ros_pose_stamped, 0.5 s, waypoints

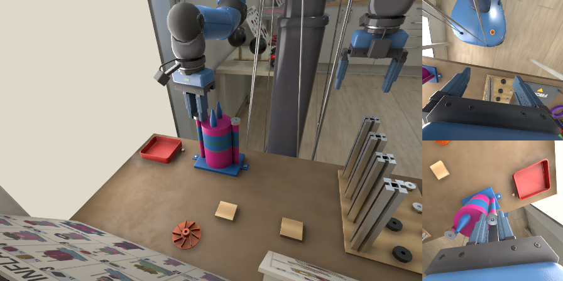R 367 -220 165, 0 0 -100, -22 -97 0, 24. L 213 171 213, 0 0 -100, 0 100 0, 94. Base. Camera 830 22 462, -73 -33 -60, -36 93 -8
right_pose: {position: {x: 0.3671, y: -0.2197, z: 0.1652}, orientation: {x: -0.994, y: 0.113, z: 0.001, w: 0.001}}
right_gripper: {position: 0.0241}
left_pose: {position: {x: 0.2127, y: 0.1711, z: 0.2127}, orientation: {x: 0.000, y: -1.000, z: 0.000, w: 0.000}}
left_gripper: {position: 0.0940}
base: {forward: 0.0000, left: 0.0000, turn_left: 0.000}

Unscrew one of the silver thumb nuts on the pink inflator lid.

right_pose: {position: {x: 0.3670, y: -0.2198, z: 0.1657}, orientation: {x: -0.978, y: 0.208, z: 0.001, w: 0.001}}
right_gripper: {position: 0.0321}
left_pose: {position: {x: 0.2125, y: 0.1710, z: 0.2128}, orientation: {x: 0.000, y: -1.000, z: 0.000, w: 0.000}}
base: {forward: 0.0002, left: -0.0002, turn_left: 0.000}
